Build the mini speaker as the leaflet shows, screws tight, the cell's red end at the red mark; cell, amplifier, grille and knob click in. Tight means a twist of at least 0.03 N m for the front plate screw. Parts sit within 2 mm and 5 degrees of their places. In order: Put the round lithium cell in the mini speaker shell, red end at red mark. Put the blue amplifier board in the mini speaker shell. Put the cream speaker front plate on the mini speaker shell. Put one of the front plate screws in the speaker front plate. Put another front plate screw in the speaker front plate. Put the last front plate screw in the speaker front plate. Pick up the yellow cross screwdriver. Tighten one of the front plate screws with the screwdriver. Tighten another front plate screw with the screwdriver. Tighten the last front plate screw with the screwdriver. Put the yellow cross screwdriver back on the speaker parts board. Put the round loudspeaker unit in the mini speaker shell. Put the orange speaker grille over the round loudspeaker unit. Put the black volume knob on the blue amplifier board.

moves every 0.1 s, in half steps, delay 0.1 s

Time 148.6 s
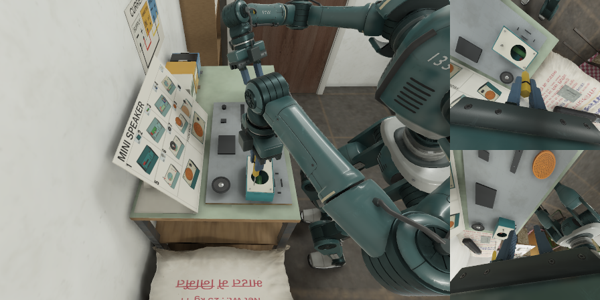C552 R523622402531587461578500562036e563595470 L519624332500600500541500409016e557580267

L510496500502398500500
L510498500500398500500
L510498500500398498500
L510498498500398498500
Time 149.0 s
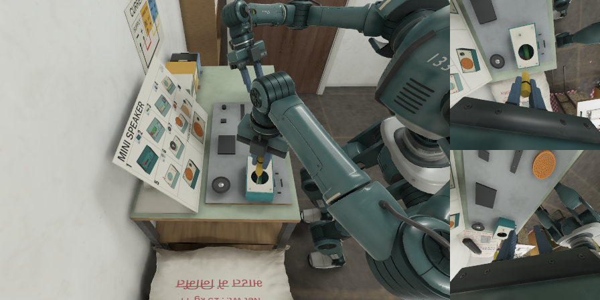C552 R523622402531587461578500562036e562595470 L521624332500600500592500461016e557579266

L510498498502398500500
L510498498500396500500
L510498498500396500500e503494495
L510498500500396500500e503492495
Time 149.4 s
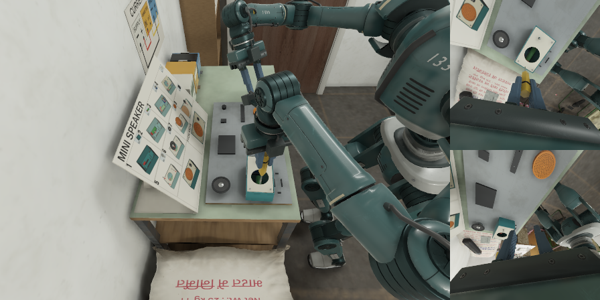C552 R523622402531587461578500562036e563594470 L523623331500600500590500544016e558579265

L510498500500398500500e503492495
L510498498500398500500e503496495
L510498498502398500500e505498493
L512498500502398500500e505496493
